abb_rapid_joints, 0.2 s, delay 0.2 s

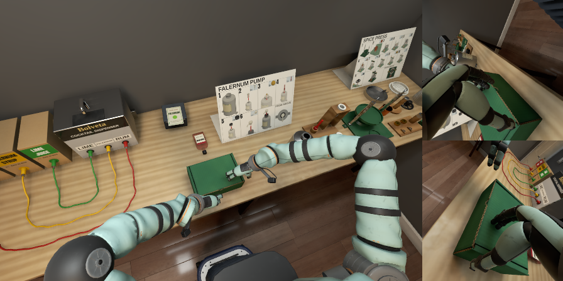R joints 115 52 -129 105 -33 20 120, 461 -98 977, -1 -5 -100, 25 97 -5, 70, tips 13 -2 104, 18 81 105, 4 81 105. L joints 132 51 -138 126 -55 -2 136, 401 69 1023, 34 0 -94, 9 100 4, 70, tips 12 2 104, 18 -81 105, 3 -81 106. Torso joints 290. Base. Camera 226 150 1797, 47 -20 -86, -33 -94 5
T_ROB_R: MoveAbsJ [115.5,51.6,-128.9,104.8,-32.7,19.6,120.3], vmax, fine, tool0;
T_ROB_R: g_MoveTo 70.0;
T_ROB_R: Set_thumb [12.7,-1.8,104.4];
T_ROB_R: Set_index [18.1,80.9,105.2];
T_ROB_R: Set_middle [3.5,80.7,104.9];
T_ROB_L: MoveAbsJ [132.5,50.8,-138.0,126.2,-55.1,-2.4,136.2], vmax, fine, tool0;
T_ROB_L: g_MoveTo 69.9;
T_ROB_L: Set_thumb [12.5,1.5,104.4];
T_ROB_L: Set_index [17.6,-80.7,105.4];
T_ROB_L: Set_middle [3.0,-81.1,105.5];
Set_torso [289.6];
Set_base [0.0,0.0,0.0];

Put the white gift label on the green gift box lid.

T_ROB_R: MoveAbsJ [117.4,52.6,-127.7,103.0,-32.8,25.0,118.4], vmax, fine, tool0;
T_ROB_R: g_MoveTo 50.3;
T_ROB_R: Set_thumb [12.7,9.5,104.4];
T_ROB_R: Set_index [18.1,69.6,105.2];
T_ROB_R: Set_middle [3.7,69.4,105.0];
T_ROB_L: MoveAbsJ [129.9,52.6,-137.3,123.8,-52.7,-5.0,137.4], vmax, fine, tool0;
T_ROB_L: g_MoveTo 51.2;
T_ROB_L: Set_thumb [12.5,-9.8,104.5];
T_ROB_L: Set_index [17.6,-70.5,105.4];
T_ROB_L: Set_middle [3.0,-70.9,105.5];
Set_base [0.0,-0.1,0.0];
